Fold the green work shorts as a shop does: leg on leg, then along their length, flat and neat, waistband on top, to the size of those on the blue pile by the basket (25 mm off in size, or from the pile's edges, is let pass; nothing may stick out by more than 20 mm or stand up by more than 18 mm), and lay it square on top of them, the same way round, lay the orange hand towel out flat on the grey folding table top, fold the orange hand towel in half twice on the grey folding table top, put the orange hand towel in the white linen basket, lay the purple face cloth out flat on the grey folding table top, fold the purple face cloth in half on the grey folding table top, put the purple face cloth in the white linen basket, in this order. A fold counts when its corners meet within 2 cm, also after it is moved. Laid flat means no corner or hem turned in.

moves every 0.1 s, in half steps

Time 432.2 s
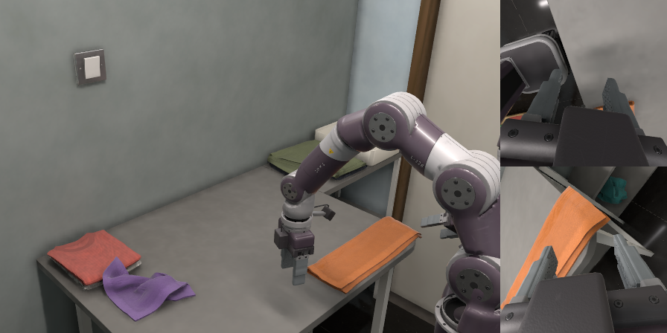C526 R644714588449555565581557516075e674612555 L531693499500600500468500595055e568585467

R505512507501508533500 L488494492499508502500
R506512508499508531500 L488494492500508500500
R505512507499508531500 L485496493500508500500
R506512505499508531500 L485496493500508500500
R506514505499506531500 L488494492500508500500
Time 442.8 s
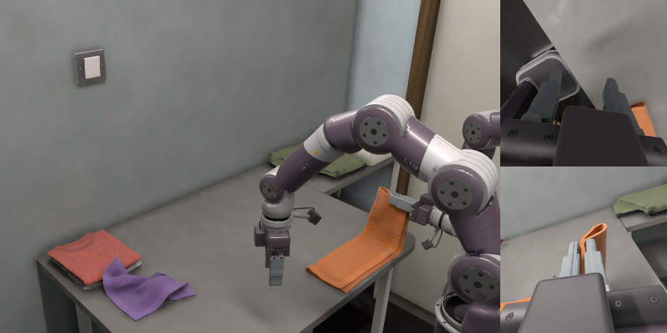C526 R609687586428500570569511571009e649619548 L520690494500600500490500600055e562585464

R477480475513500488500
R478482473513500488500
R477482472513500488500
R475484471513500488500
R474484472515500486500
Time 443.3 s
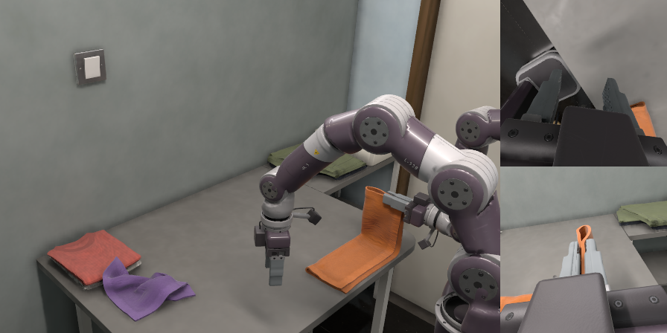C526 R602682579429500570570495571009e642614541 L520690494500600500490500600055e562585464

R474488472515500486500
R475490473515500486500
R477494472515498486500
R477500472515498486500
R477506472516500485500
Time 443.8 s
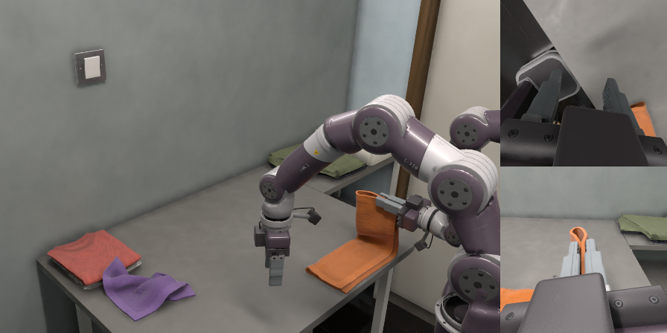C526 R595681572428500570568477570009e634613533 L520690494500600500490500600055e562585464

R475510473516500485500
R475512473514500483500
R477514472514500483500
R478518473517500483500
R477518475517500483500
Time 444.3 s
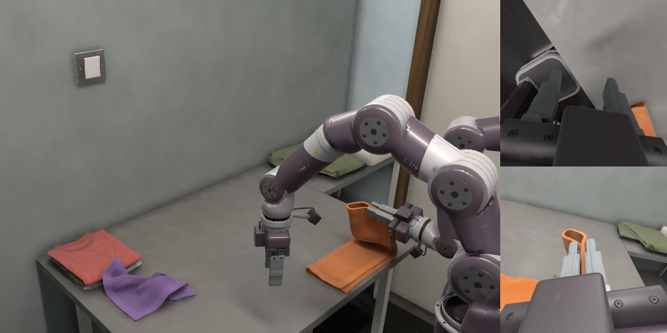C526 R588685564428500570564458565009e627617525 L520690494500600500490500600055e562585464

R478518476516500485500
R480518475513500485500
R480520475513500485500
R480520477516498485500
R480522477516498485500
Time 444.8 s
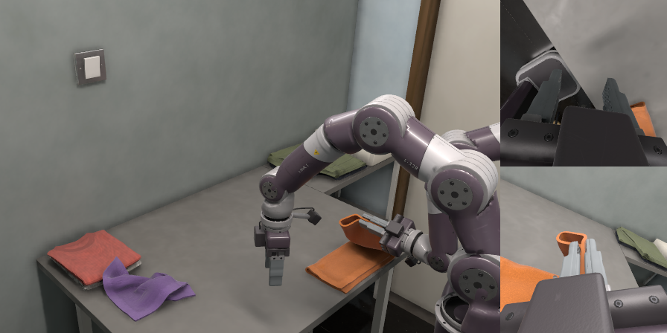C526 R581690558429500570557441558009e621622518 L520690493500600500490500600055e562585464

R481524479515500486500
R481524479515500486500
R484524481512500486500
R487522484510500488500
R490516487508500491500
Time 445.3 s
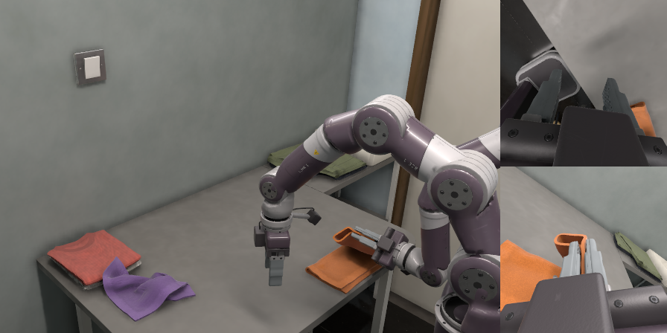C526 R576697553429500570549429550009e617629512 L520690493500600500490500600055e562585464

R492510491507500492500
R498506496
R501502498
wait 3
R503498500
R504498501
